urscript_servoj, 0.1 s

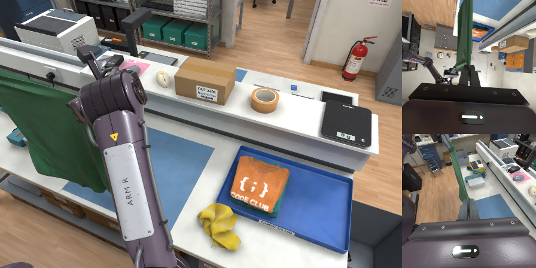R joints 103 69 -61 108 -68 44 81, 462 -148 569, 20 83 -52, 97 -23 0, 3. L joints 101 75 -61 108 -64 48 -100, 463 179 569, 22 -86 -47, 97 25 0, 3. Torso joints 859. Base. Camera 117 -604 975, 64 29 -72, 40 -92 -1
servoj([1.7958, 1.2014, -1.0563, 1.8774, -1.1821, 0.7693, 1.4195]) # right
rq_move(248) # right
servoj([1.7591, 1.3116, -1.0583, 1.8813, -1.1155, 0.8296, -1.7464]) # left
rq_move(248) # left
set_torso([0.859])
set_base([0.000, 0.000, 0.0000])

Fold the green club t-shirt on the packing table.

servoj([1.7948, 1.2050, -1.0541, 1.8802, -1.1805, 0.7707, 1.4209]) # right
rq_move(245) # right
servoj([1.7617, 1.3132, -1.0571, 1.8825, -1.1189, 0.8300, -1.7469]) # left
rq_move(243) # left
set_base([0.000, 0.000, 0.0003])
